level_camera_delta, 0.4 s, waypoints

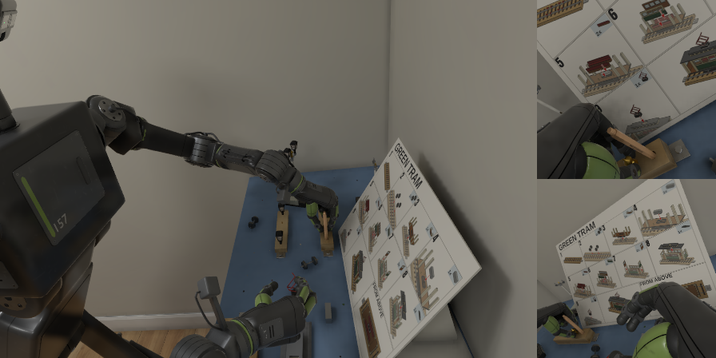R -40 504 482, 9 35 93, 100 0 -10, 30, tips 15 24 124, 24 69 125, 6 69 126, -10 40 66, -21 39 59. L 66 589 754, 5 100 1, -100 5 -1, 0, tips 15 -34 125, 16 -54 125, 6 -44 69, -10 -40 62, -22 -40 56. Base. Camera 635, -7 49 87, 99 14 0

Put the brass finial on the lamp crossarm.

R500500500500500500501t500500500i500500500m500500500r500500500l500500500 L523449517500498500500t500495499i500503499m500500500r500499499l500500500 B500500500
